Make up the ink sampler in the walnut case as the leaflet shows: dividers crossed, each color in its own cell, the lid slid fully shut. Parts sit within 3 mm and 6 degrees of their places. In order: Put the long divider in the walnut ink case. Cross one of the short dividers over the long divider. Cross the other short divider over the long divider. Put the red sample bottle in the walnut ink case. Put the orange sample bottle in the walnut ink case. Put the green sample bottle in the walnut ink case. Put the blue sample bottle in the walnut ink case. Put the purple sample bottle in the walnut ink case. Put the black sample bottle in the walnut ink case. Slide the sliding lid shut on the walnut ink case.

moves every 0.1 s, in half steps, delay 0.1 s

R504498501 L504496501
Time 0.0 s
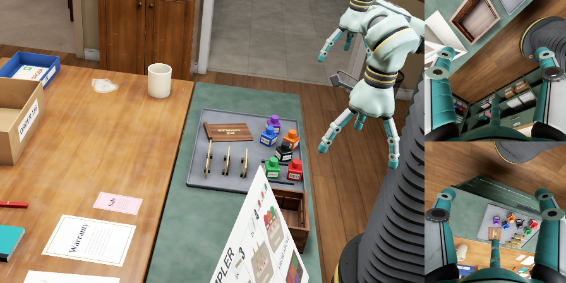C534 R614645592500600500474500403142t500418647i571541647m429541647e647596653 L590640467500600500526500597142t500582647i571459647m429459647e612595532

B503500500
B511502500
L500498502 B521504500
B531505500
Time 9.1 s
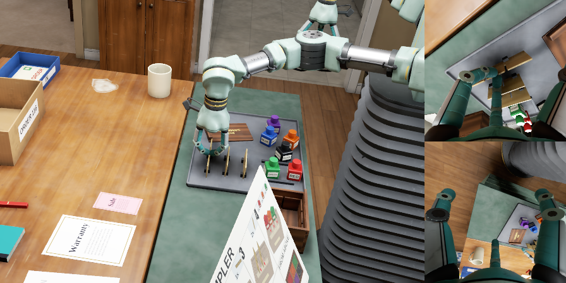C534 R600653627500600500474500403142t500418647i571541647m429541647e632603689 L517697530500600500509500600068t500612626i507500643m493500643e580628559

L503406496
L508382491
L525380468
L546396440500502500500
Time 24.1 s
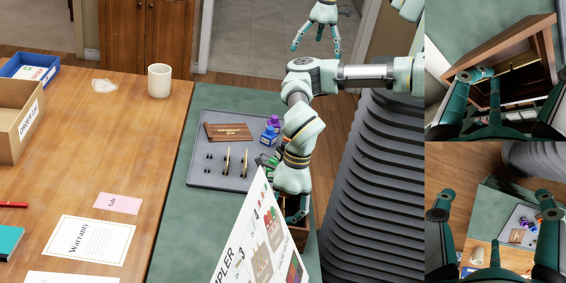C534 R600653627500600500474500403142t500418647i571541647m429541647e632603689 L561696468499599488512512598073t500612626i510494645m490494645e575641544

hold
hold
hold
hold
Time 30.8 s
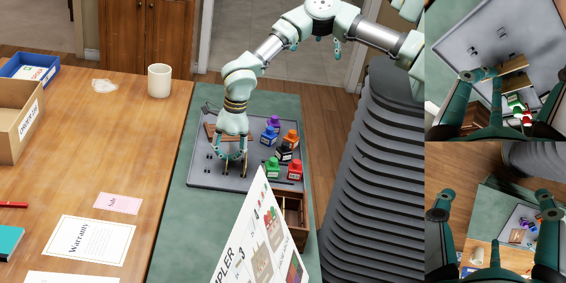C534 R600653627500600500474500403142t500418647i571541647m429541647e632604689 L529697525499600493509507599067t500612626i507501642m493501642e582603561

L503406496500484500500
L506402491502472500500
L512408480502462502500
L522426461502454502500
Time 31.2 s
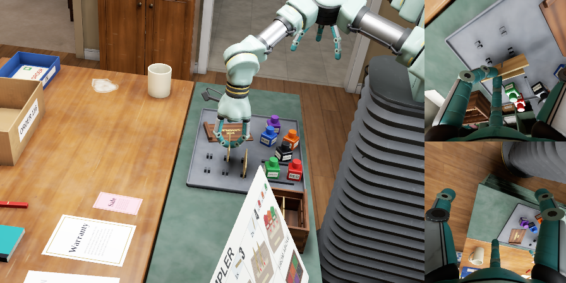C534 R600653627500600500474500403142t500418647i571541647m429541647e632604689 L529684525499600493502507600067t500612626i507501642m493501642e584594562

L534448443502450502500
L540468430502450500500
L544482423502450500500e489478471
L546492419502450500500e486484469
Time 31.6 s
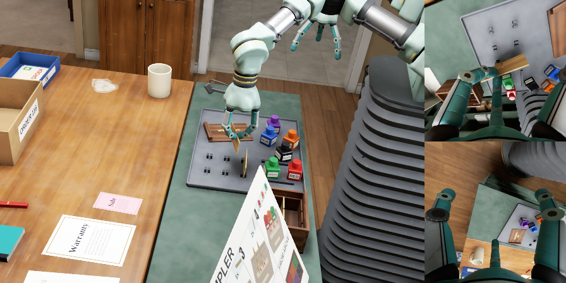C534 R600653627500600500474500403142t500418647i571541647m429541647e632604689 L533675519500600494478506597067t500612626i507501642m493501642e585588560

L547496417500450502500e484486466
L549498418500450502500
L549498418502448502500
L548498420502450502500
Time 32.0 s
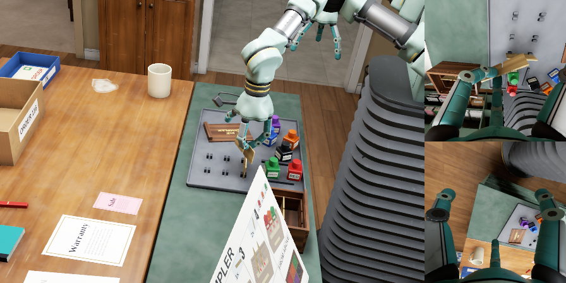C534 R600653627500600500474500403142t500418647i571541647m429541647e632604689 L540674506501600494452505588067t500612626i507501642m493501642e584584555

L549498418502450502500
L548498420502450502500
L547498417502450502500
L547498417502450500500
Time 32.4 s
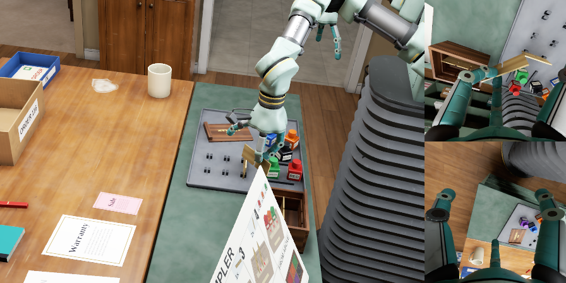C534 R600653627500600500474500403142t500418647i571541647m429541647e632604689 L547674494501600496431504572067t500612626i507501642m493501642e581583549

L549498418502450500500
L548498420502448502500
L548498420504448503500
L548500420504450503500e482490427
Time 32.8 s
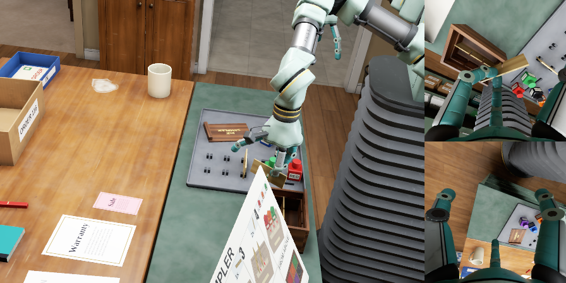C534 R600653627500600500474500403142t500418647i571541647m429541647e632604689 L554674482501600497414503551067t500612626i507501642m493501642e577582540

L548504420504450503500
L542514429502454502500
L536522440502458500500
L526520460502470500500
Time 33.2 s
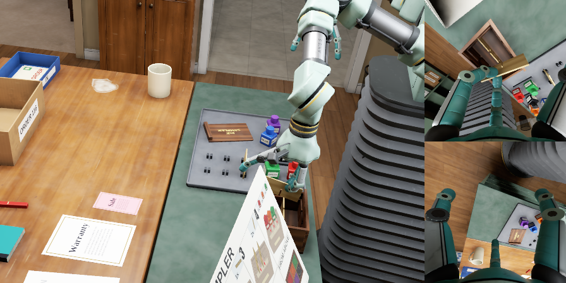C534 R600653627500600500474500403142t500418647i571541647m429541647e632604689 L561675470500600499403500526067t500612626i507501642m493501642e575580529

hold
hold
hold
hold
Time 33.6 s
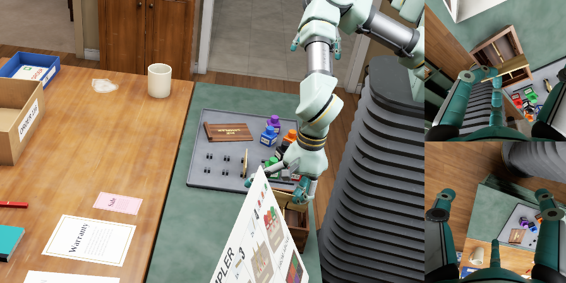C534 R600653627500600500474500403142t500418647i571541647m429541647e632604689 L564678465500600500401500513067t500612626i507501642m493501642e573581523

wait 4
L502498502
hold
hold
hold
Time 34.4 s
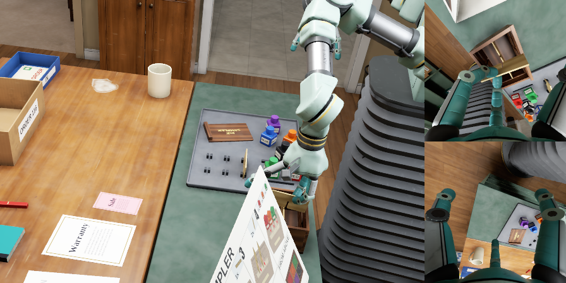C534 R600653627500600500474500403142t500418647i571541647m429541647e632604689 L564678465500600500401500513067t500612626i507501642m493501642e573581524

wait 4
L500506498499500496500
L500514500498498489500
L502518498
L506518499498500491500
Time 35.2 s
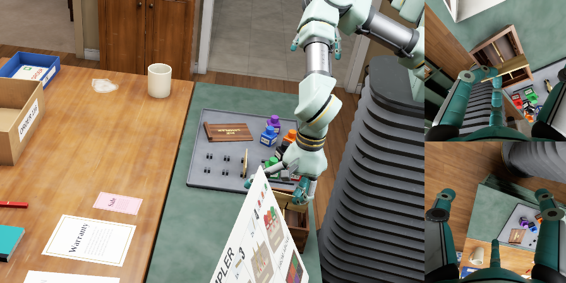C534 R600653627500600500474500403142t500418647i571541647m429541647e632604689 L564679465502600500401502513067t500612626i507501642m493501642e573583524

L504514499497500493500
L502516500498500491500
L498518502498500489500
L498524502498500489500
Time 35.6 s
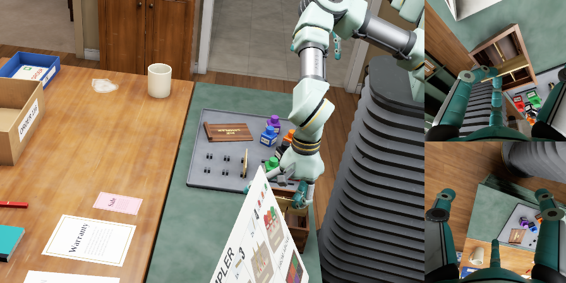C534 R600653627500600500474500403142t500418647i571541647m429541647e632604689 L564681465507600498401507512067t500612626i507501642m493501642e572586525

L498528502500500492500
L500534500
L500534500
L502536498
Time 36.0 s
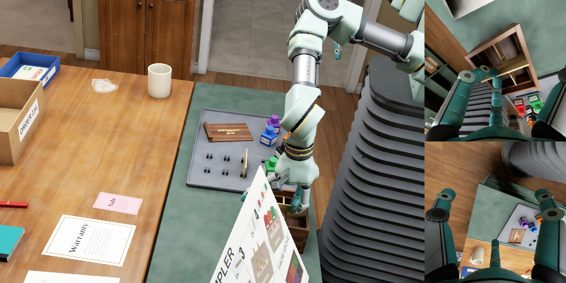C534 R600653627500600500474500403142t500418647i571541647m429541647e632604689 L564686465512599498401512512067t500612626i507501642m493501642e570591525

L502532498
L502532500
L502534500
L502536500
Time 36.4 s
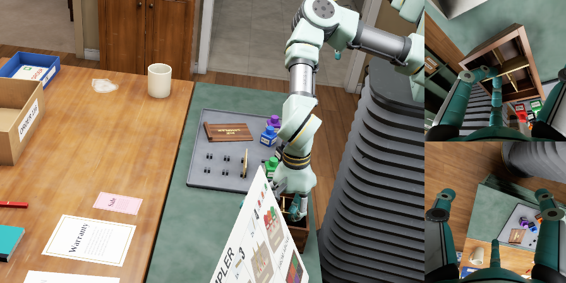C534 R600653627500600500474500403142t500418647i571541647m429541647e632604689 L564691465512599498402512512067t500612626i507501642m493501642e569595524

L502530500
L502522500
hold
hold
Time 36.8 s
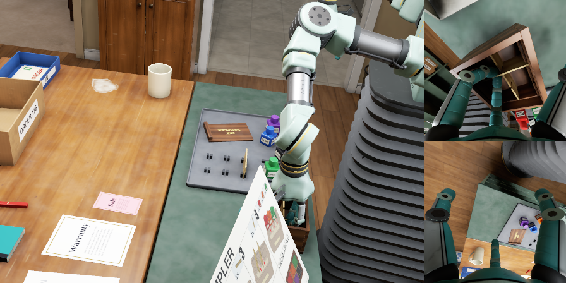C534 R600653627500600500474500403142t500418647i571541647m429541647e632604689 L564697465512599498402512512067t500612626i507501642m493501642e568599523

hold
Li506496502m494496502
Li510494503m490494503
hold
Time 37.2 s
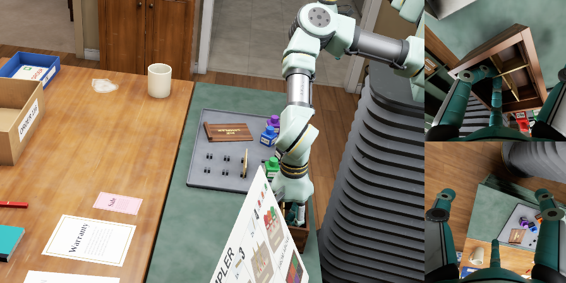C534 R600653627500600500474500403142t500418647i571541647m429541647e632604689 L564697465512599498401512512070t500612626i509499643m491499643e568599523

Li508495503m492495503
Li502497502m499498501
Li499497502m502500500
Li495499501m503501500
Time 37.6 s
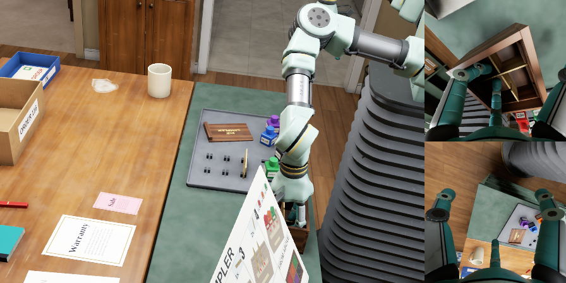C534 R600653627500600500474500403142t500418647i571541647m429541647e632604689 L564697465512599498402512512082t500612626i517494646m484494646e568600523

L502498498m503500500
Li497501499
hold
Lm501499501
Lm501499501
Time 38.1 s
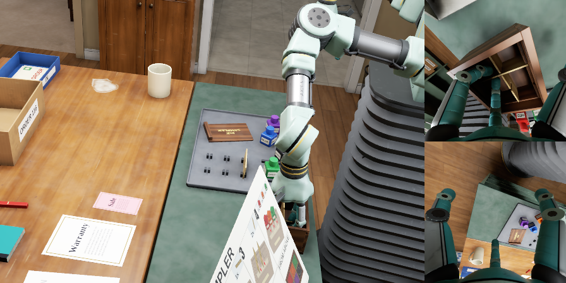C534 R600653627500600500474500403142t500418647i571541647m429541647e632604689 L564697465512599498402512512077t500612626i512494646m487494646e568600523

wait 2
Le502486492
Le503474476
Le505458464
Le508450459
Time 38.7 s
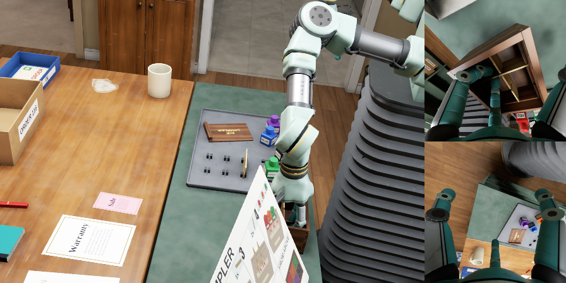C534 R600653627500600500474500403142t500418647i571541647m429541647e632604689 L564698465512599498401512512077t500612626i512494646m488493647e568598522

L502488500e510450461
L502464500e514446478
L503436505
L504408519
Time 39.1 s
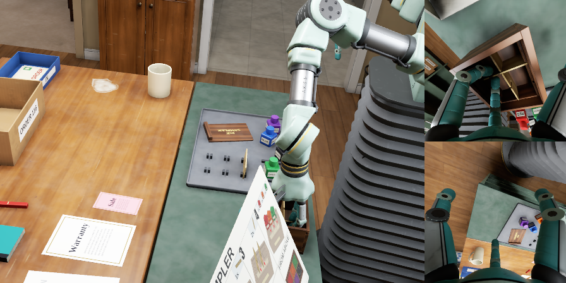C534 R600653627500600500474500403142t500418647i571541647m429541647e632604689 L564695465512599498401512512077t500612626i512494646m488493647e570590516

L506402544
L510422585
L511452610500504500500e537460601
L512478614500514500500e534474598
